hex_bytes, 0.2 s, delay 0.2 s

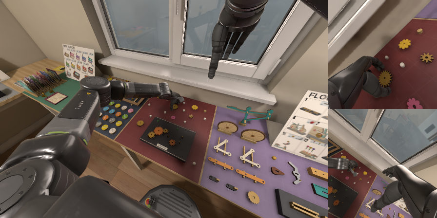R 137 144 299, 0 100 0, 40 0 92, 96, tips 15 -12 123, 21 106 124, 4 106 125, -13 107 122, -28 104 102. L 60 558 539, 0 100 1, -58 1 -82, 62, tips 15 -8 125, 24 -85 125, 6 -85 125, -10 -40 66, -21 -39 59. Camera 576, -2 74 67, 100 3 0

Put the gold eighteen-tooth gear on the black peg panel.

8008008008008008000008008008008008008008008008008008008008008008007FC8028008008008005EF8007DC80080082180080181A800800800800800800800
